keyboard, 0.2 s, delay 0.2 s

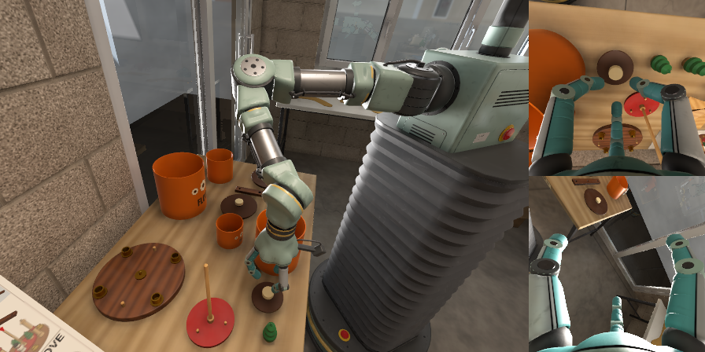R 511 264 1079, -82 57 -4, -25 -29 92, 142, tips 0 -82 147, 71 41 147, -71 41 147. L 53 531 360, -5 100 -3, 37 -1 -93, 43, tips 0 30 147, 25 -15 146, -25 -15 146. Base. Camera 1366, 4 56 83, 100 -7 0

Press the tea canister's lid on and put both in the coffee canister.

L> f1
